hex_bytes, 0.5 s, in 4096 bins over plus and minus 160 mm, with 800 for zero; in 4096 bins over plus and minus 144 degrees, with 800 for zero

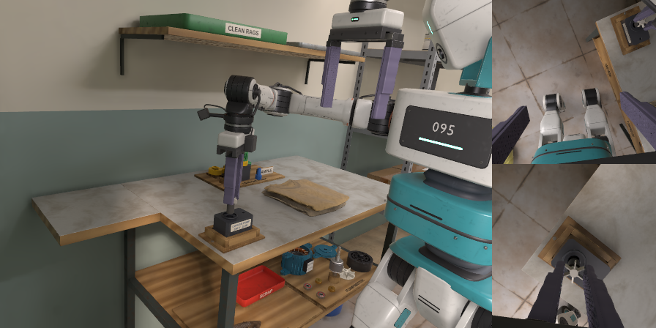R -7 316 807, 0 100 0, 31 0 95, 27. L 205 60 674, 0 100 0, -46 0 89, 128. Base. Camera 431, 3 27 96, 100 -9 0

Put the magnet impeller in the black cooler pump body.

8088028E3800800800FFF800800800800800800000800800800
